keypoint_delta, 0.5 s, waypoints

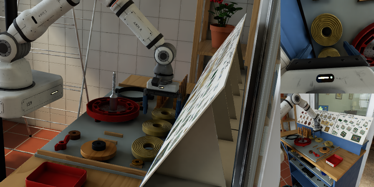R 107 525 1293, 1 100 0, -96 1 29, 110. Base. Camera 604, 2 33 94, 100 -6 0

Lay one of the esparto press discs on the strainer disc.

R499532496500500500500500500 B500500500
